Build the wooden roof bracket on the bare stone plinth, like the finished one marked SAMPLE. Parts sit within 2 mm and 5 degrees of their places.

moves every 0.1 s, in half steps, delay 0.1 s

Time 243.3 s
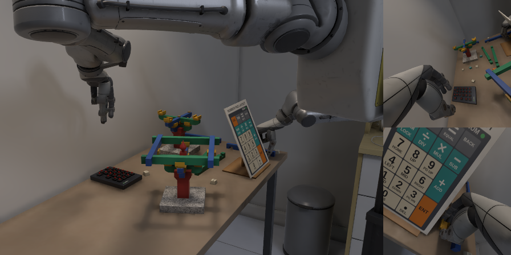C517 R565627567496600496413498549019t515531635i526565636m507567635r489546560e677574548 L442570493500600500505500400034t514475634i526424635m507424635r490456571e453499383

R500482503t501518495 L542484535500526503500t501493499i499503499m500503499r500500499
R495454509t501518495 L553504545500532503500t500498500i500502500m500502500r500500501
R481436524t501518495 L554522546501536504500t500498500i500501500
R461430547t501517495 L553530545501538504500t500494498i500503499m500503499r500500499
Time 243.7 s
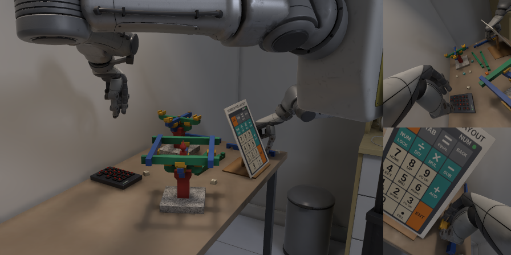C517 R564621568496600496413498549019t515531635i526565636m507567635r489546560e677573550 L450570501497600500486500401027t515470634i525427635m507426635r490456571e451501388

R445436566t501517495 L550530542503538503500t500499500i500501500m500502500r499500500
R439444574t501517495 L549532540503538503500t500497499i500501500
R435448575500502500500t501517495 L546532537501536504500t500494499i500503500m500503499r500500498
R431450570t501517495 L545530536503536503500t500502500i500500501m499500500r501500500
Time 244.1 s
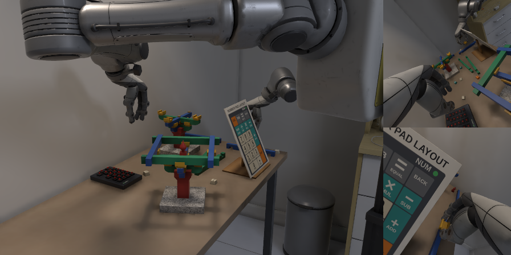C517 R552609583496600496413499549019t515531635i526565636m507567635r489546560e666567563 L460577510495600503459500409023t516468633i525429635m507429635r489456571e448508399

R424450562t501517495 L546528537503538503500t499504501r500500501
R418450552t501517495 L545528536503538503500m500499501
R412450541500502500500t501517495 L544528534503536503500e498524564
R408450530t501517495 L541528534503536503500e500520562
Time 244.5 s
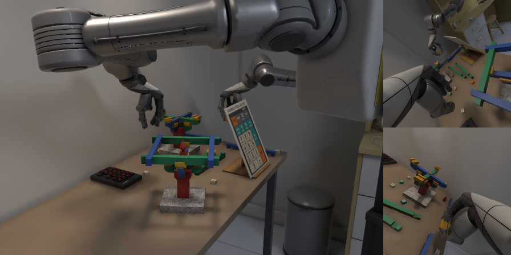C517 R535598596496600495413499550019t515531635i526565636m507567635r489546560e648562573 L470584519494600506435500424025t515470634i525428636m507429635r489456572e447515411

R403452518501502502500t501517495 L541526534504538502500
R400452508t501517495e395476517 L544528534504538502500
R400458502t501517496 L544528534503536503500
R399468500t501517496 L542526535503536503500
